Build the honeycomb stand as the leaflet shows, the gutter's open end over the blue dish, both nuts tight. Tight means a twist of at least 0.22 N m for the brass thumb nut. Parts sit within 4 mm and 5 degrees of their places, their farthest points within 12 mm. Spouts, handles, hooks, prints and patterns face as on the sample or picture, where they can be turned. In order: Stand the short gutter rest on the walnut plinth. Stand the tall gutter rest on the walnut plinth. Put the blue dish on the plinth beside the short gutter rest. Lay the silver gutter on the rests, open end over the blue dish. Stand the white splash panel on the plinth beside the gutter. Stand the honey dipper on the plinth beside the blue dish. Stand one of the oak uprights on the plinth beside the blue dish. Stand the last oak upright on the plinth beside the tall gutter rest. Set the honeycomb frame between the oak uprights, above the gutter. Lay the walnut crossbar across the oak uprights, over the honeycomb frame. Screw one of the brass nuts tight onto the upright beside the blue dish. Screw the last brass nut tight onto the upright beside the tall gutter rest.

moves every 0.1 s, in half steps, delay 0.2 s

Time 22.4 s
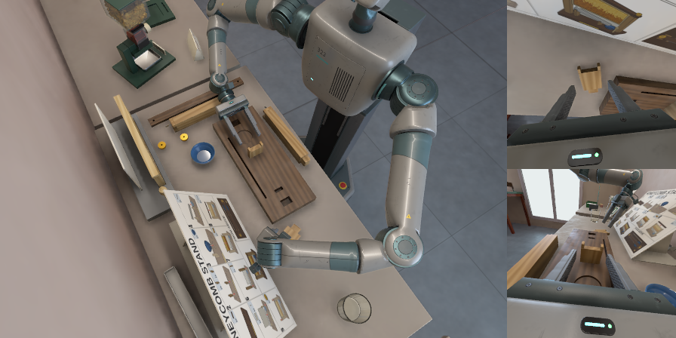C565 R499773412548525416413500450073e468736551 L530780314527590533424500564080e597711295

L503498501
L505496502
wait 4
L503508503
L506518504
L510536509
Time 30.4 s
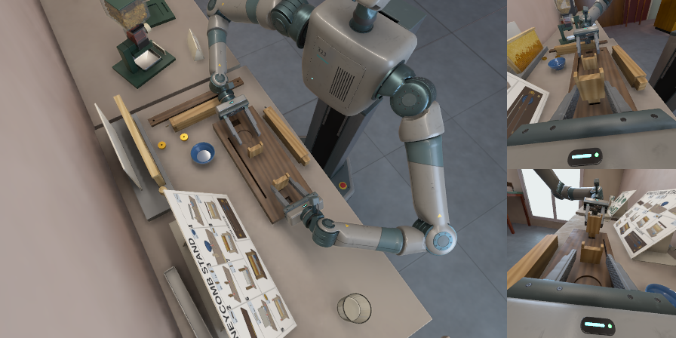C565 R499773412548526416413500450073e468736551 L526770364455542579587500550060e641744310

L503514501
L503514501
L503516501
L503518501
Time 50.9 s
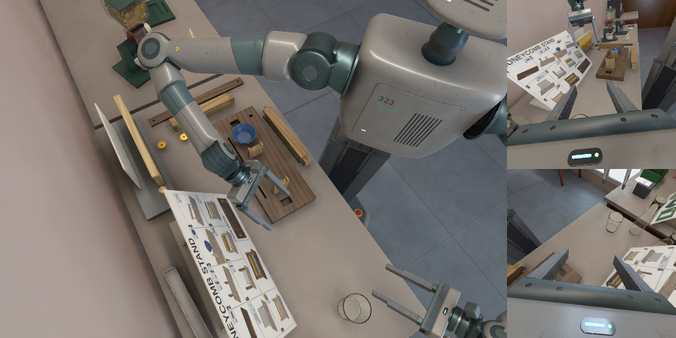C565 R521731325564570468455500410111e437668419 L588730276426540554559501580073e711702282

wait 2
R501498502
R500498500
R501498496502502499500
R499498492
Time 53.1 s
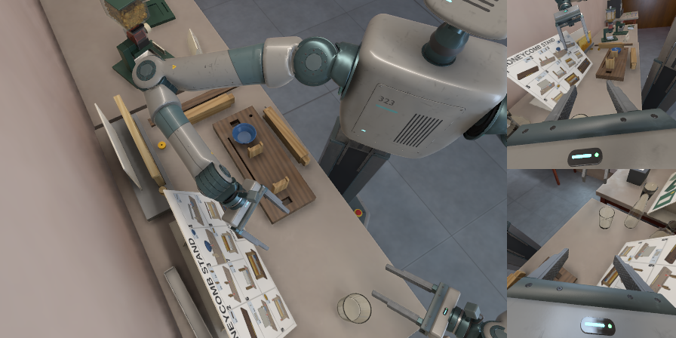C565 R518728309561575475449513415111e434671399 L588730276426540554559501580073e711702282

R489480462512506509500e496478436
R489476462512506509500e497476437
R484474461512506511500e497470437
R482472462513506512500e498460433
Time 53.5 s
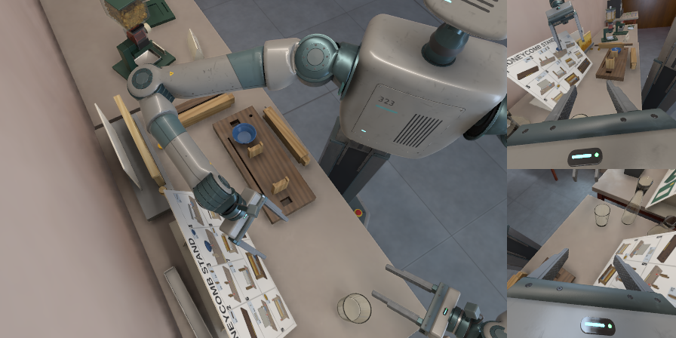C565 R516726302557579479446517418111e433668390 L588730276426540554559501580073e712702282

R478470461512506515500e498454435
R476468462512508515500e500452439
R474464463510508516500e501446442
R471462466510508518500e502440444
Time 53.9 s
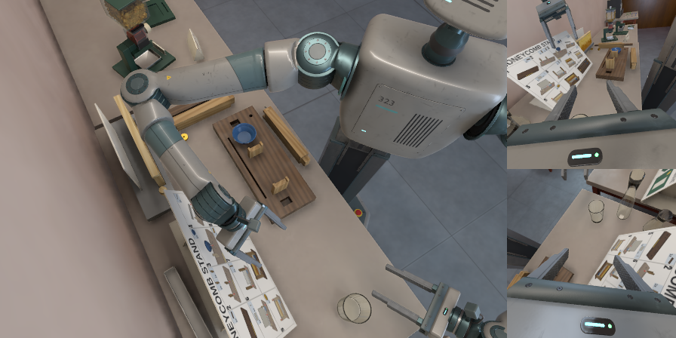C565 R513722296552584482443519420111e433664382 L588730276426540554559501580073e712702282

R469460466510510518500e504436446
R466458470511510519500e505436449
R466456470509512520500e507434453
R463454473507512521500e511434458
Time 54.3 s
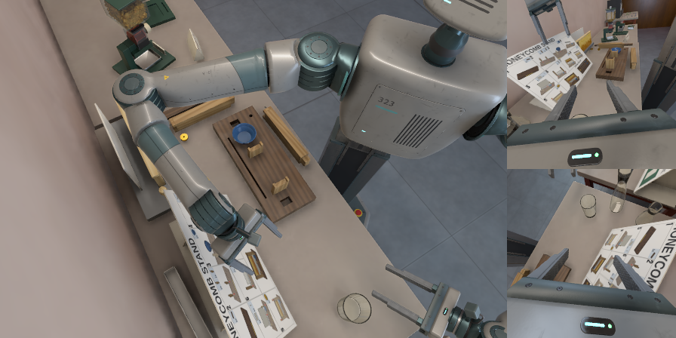C565 R507715290542590486436518425111e433652372 L588730276426540554559501580073e712702282

R463454475507512519500e509434465
R462452477507514519500e510434469
R461450480507514519500e513432470
R461452480505514520500e512436474
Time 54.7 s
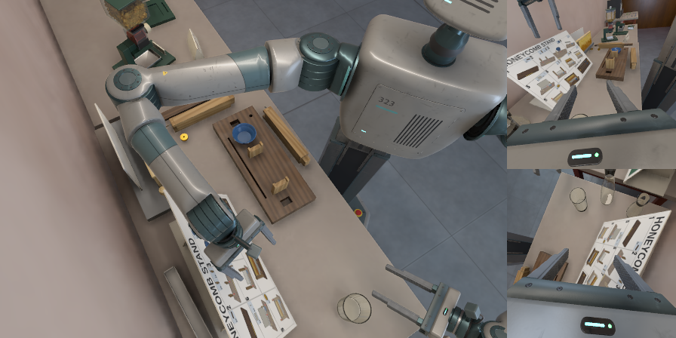C565 R501708285532594487429514431111e434641366 L588730276426540554559501580073e712702282

R462452482504514518500e514436478
R465452485503512516500e514440480
R466454489503512516500e512448485
R468456492503512514500e514448486
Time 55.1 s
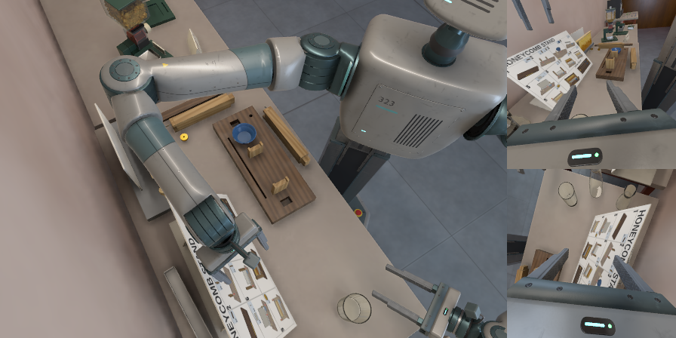C565 R495701282521597488423509437111e436631363 L588730276426540554559501580073e712702282

R470460494503512514500e513452489
R473462495502510512500e512458492
R477466495501510510500e510466492
R482472496501508508500e508474493
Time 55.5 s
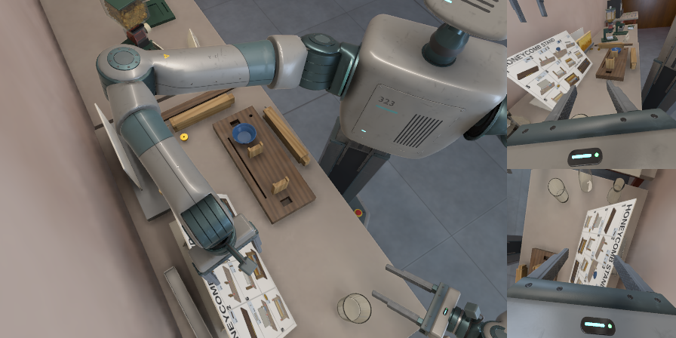C565 R490695280513598488419504442111e438623362 L588730276426540554559501580073e712702282

R485478499501506508500e508476493
R489482500500504506500e505484496
R492488501e505488496
hold
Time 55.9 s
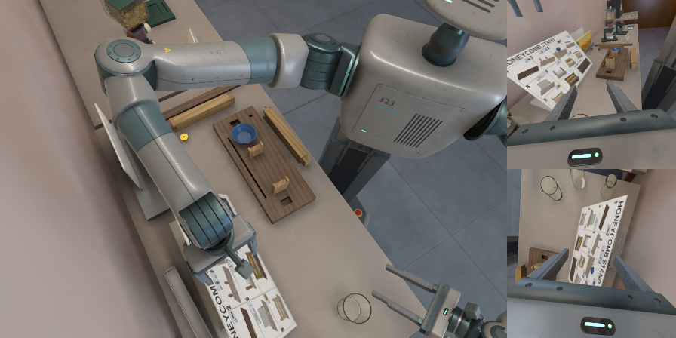C565 R487691280509599489417501445111e439619362 L588730276426540554559501580073e712702282

hold
hold
hold
R493504498500500500460
R480510492500500500460
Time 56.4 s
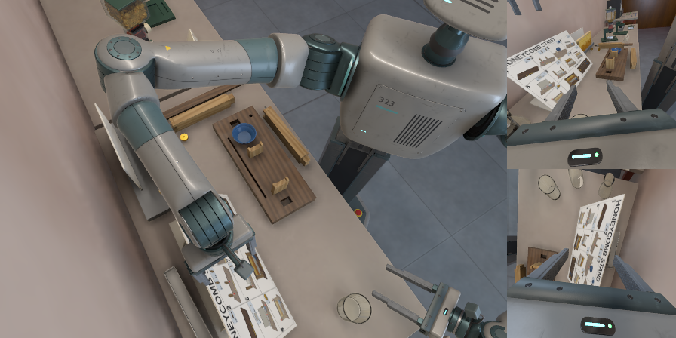C565 R486690279508599488416500445111e439618362 L588730276426540554559501580073e712702282

R458526479500500500470
R437538465
R416552453
R400562446
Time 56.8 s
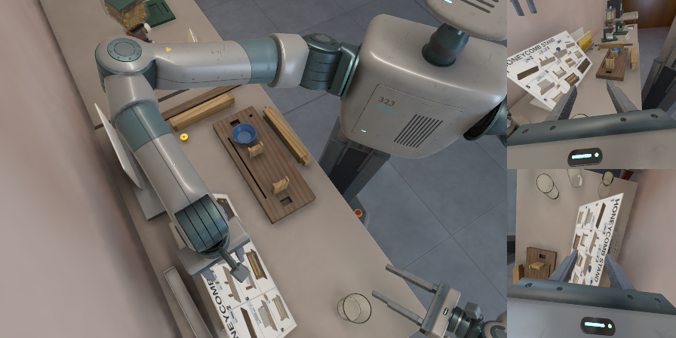C565 R483692277508599489416500445066e439621361 L588730276426540554559501580073e712702282

R395570442
R397576443e504542464
R412588450e506542464
R429602461
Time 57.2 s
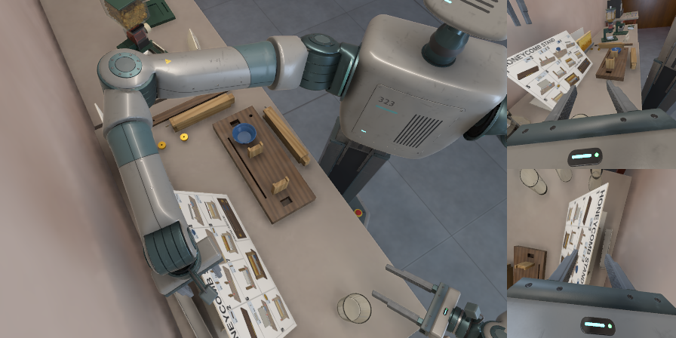C565 R467702268508599489416501445066e439627357 L588730276426540554559501580073e712702282

R450618473
R464632481
R476640487
R482644491
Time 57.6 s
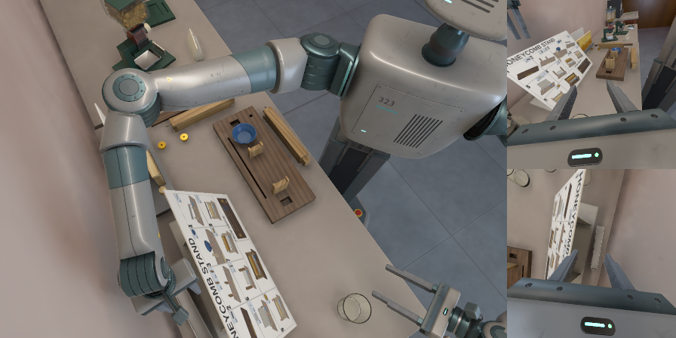C565 R456719262509599489416501445066e440636352 L588730276426540554559501580073e712702282

R487646494e514572467
R488646496e518572462
R492646496
R493642498
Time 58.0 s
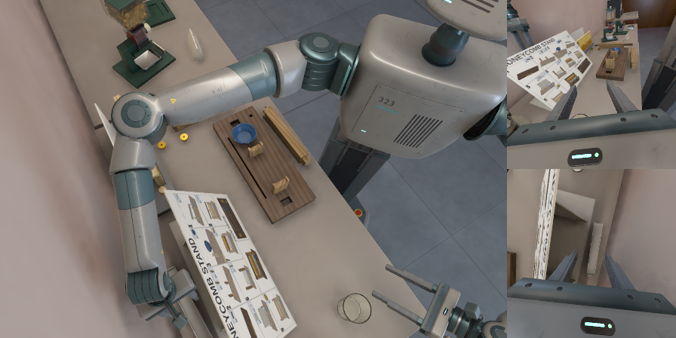C565 R452743260508599489416501445066e441647347 L588730276426540554559501580073e712702282

R496634499
R494618500
R496592501
R496562501
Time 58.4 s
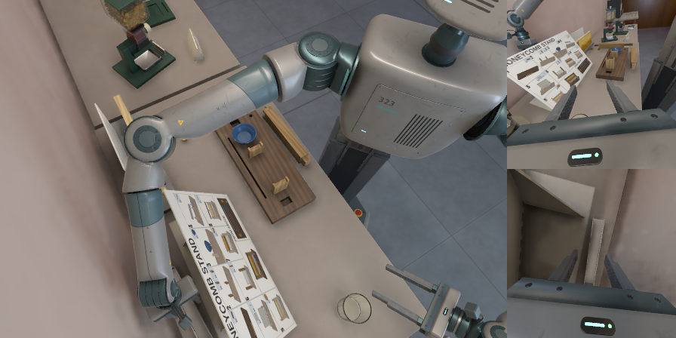C565 R451763259508599489416501445066e444657343 L588730276426540554559501580073e712702282

R501534502
hold
hold
hold
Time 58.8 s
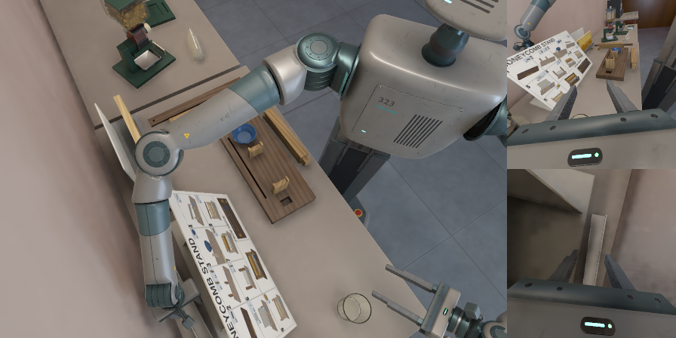C565 R451776259508599489416501445066e447665341 L588730276426540554559501580073e712702282

R501498502
hold
R501502502
R500508500
R500522500
R497538499
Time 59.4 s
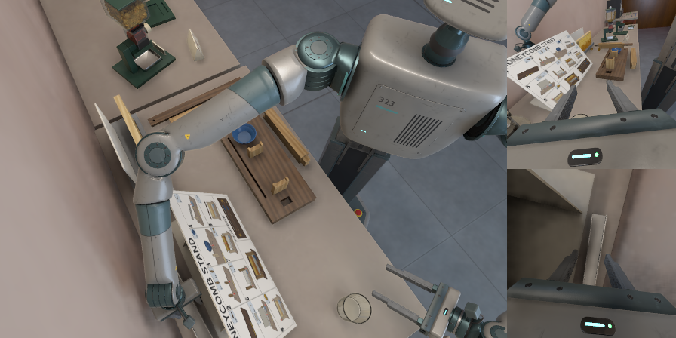C565 R451776259508599489416500445066e447665340 L588730276426540554559501580073e712702282

R497552499
R497558499
R497556499
R496554501
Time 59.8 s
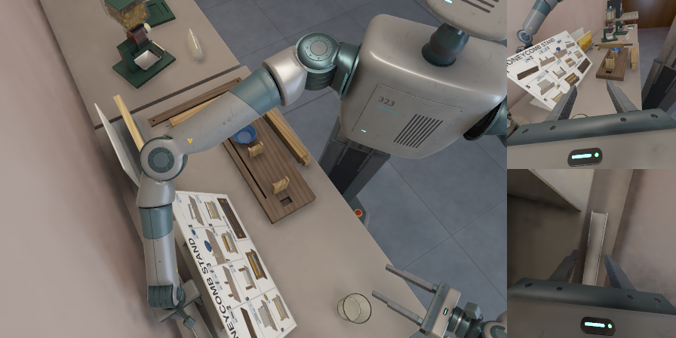C565 R450783259508599489416501445066e449671338 L588730276426540554559501580073e712702282

R498544501
R499534503
R501520502
R501510502
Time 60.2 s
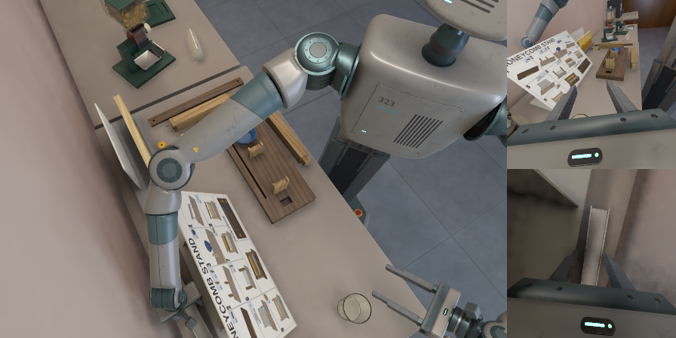C565 R450791258508599489416501445066e452676337 L588730276426540554559501580073e712702282

hold
hold
R501498502500502500474
hold
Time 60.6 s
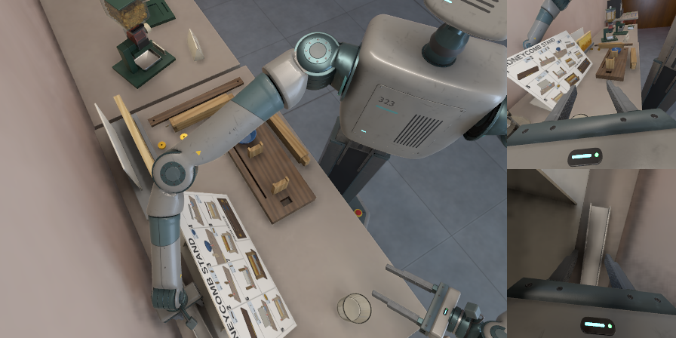C565 R450794258508599489416500445066e453678336 L588730276426540554559501580073e712702282

hold
hold
hold
R501498504500500500495
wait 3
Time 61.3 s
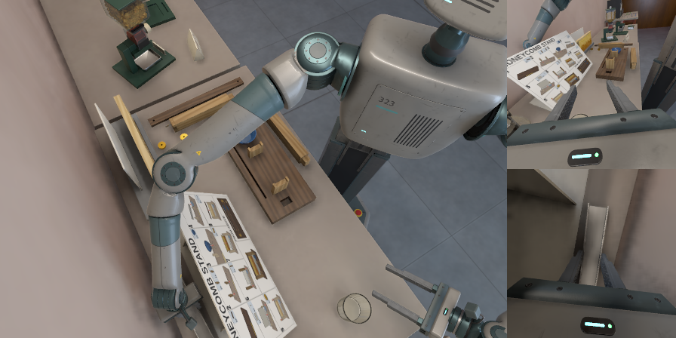C565 R450794258508599488416500446043e453678336 L588730276426540554559501580073e712702282

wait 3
R501492502
R501484502
R501470502
R501454504
R503432503
R504412505e475438509
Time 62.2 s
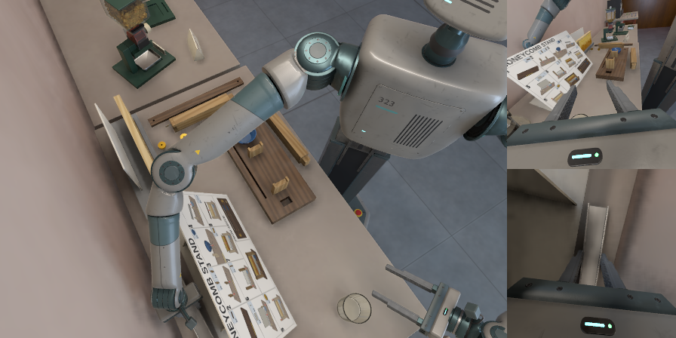C565 R449792258508599489416500446043e452677337 L588730276426540554559501580073e712702282

R506388504
R508370506
R509358507
R510352509
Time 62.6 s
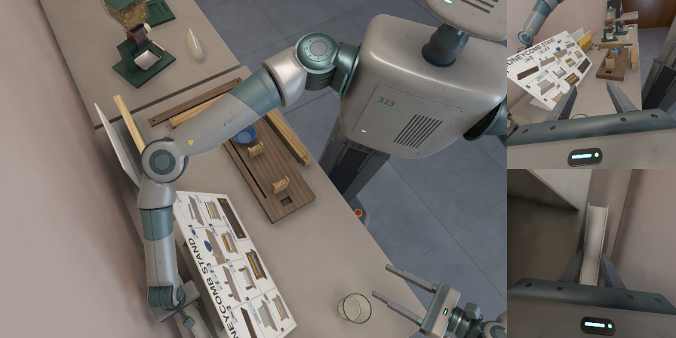C565 R450778258508599488416500446043e446664340 L588730276426540554559501580073e712702282

R510348509
R510348509
R511346507e487420524 Le495502498
R511348507
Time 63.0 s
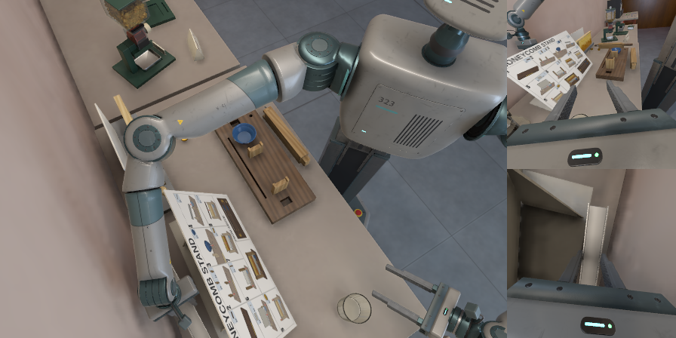C565 R451754259508599488416500446043e442651346 L588730276426540554559501580073e712702282

R511346507
R514350510
R523358517500506500500
R534370530500512500500e495436529
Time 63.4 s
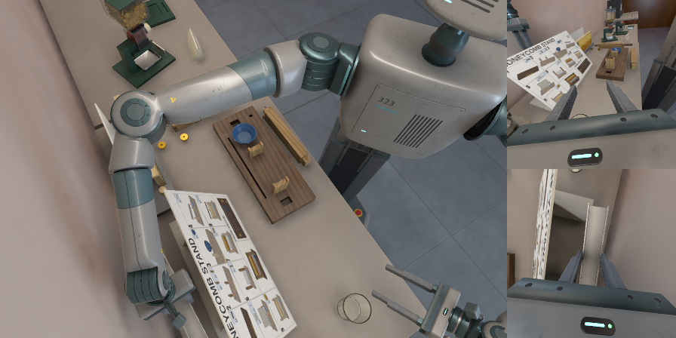C565 R453730260508599488416500446043e440638351 L588730276426540554559501580073e712702282

R553386549500524500500
R568402565500532500500
R575420573502538499500
R574436571502536499500
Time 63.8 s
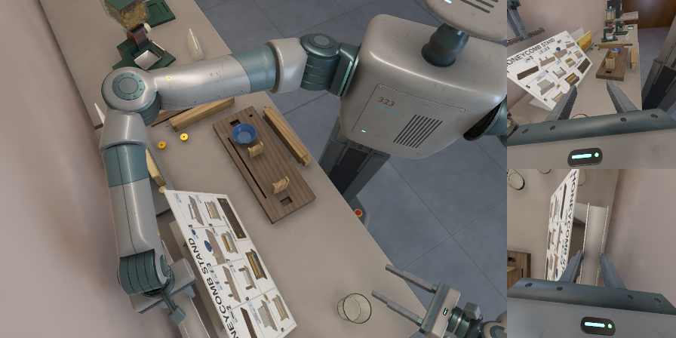C565 R459710265506599487412500453043e438628358 L588730276426540554559501580073e712702282

R560454557502530499500
R544470542502522499500
R526484525
hold
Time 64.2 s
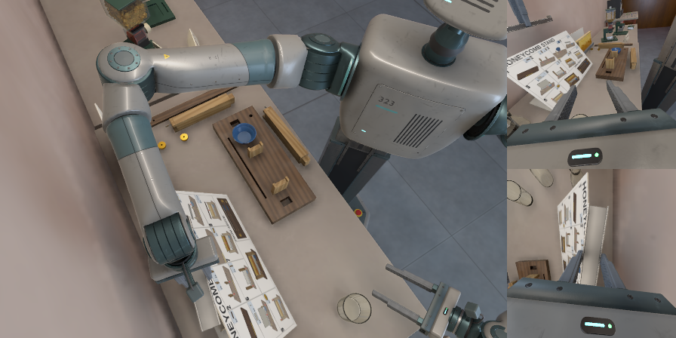C565 R469700275504599486404499471043e437624364 L588730276426540554559501580073e712702282

hold
hold
hold
B499498496
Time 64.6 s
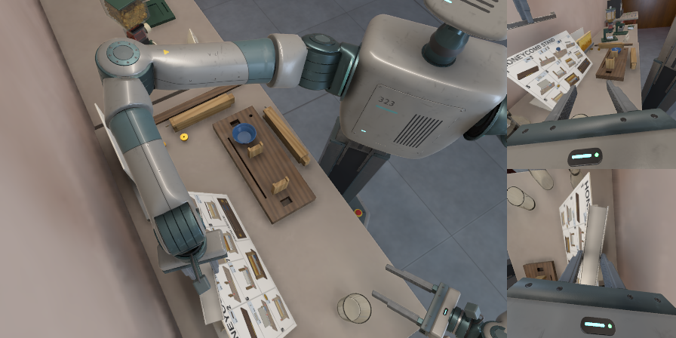C565 R471699277504599487403500474043e437623365 L588730276426540554559501580073e712702282

B494490486
B487480472
B480469457
B475461444
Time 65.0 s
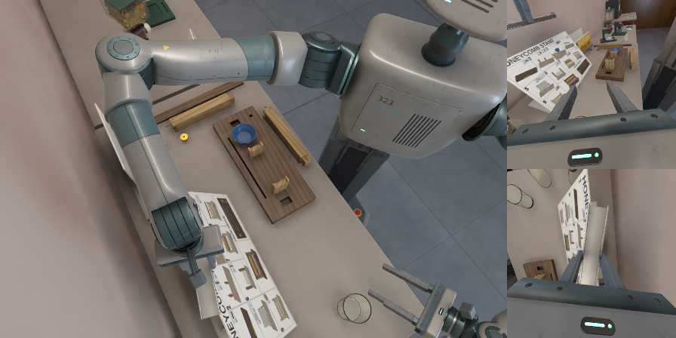C565 R466699285502599488402499478043e434623376 L582730278428539558563501578073e704702281

B470455435
B467452430
B466450428
B467452428
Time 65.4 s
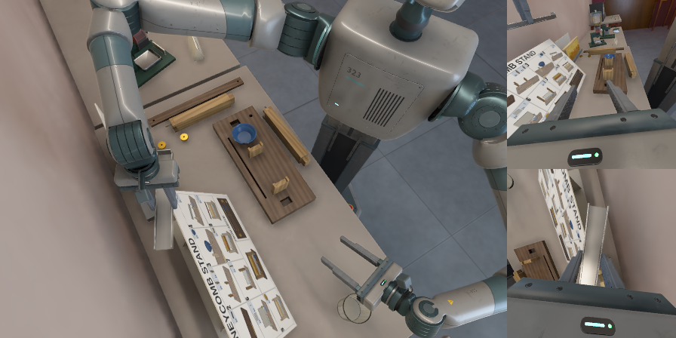C565 R435699332501599486400500497043e422624426 L548730305440540570576501565073e671702282

B469455433
B473461441
R505496496 B478467452
B484476464
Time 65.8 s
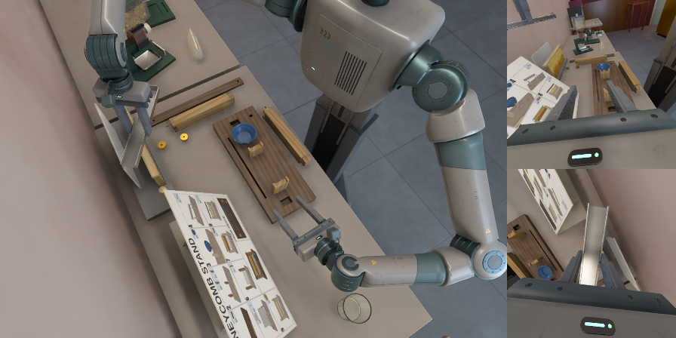C565 R415699386498599486401500517043e421623480 L520730337455540580587501548073e636702290

B492487480
hold
hold
hold
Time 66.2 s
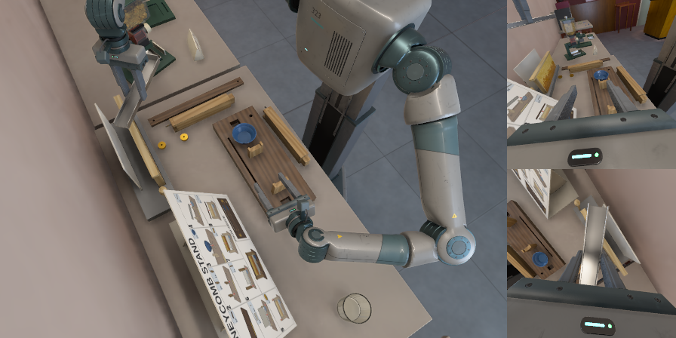C565 R411699406497599486403500523043e423623498 L512730349461540583591501542073e624702295

hold
hold
hold
hold
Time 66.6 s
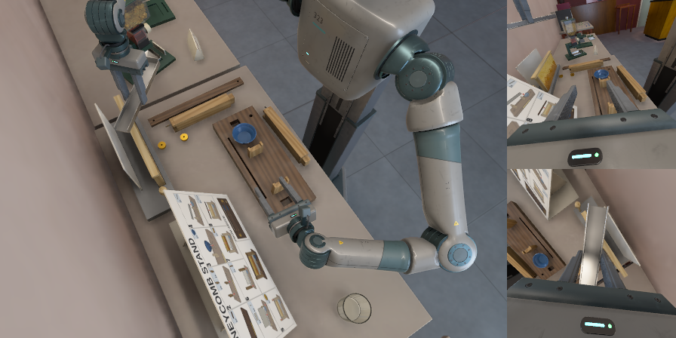C565 R411699404497599487403500523043e423623498 L513730347461539583591501542073e625702294

hold
hold
hold
hold
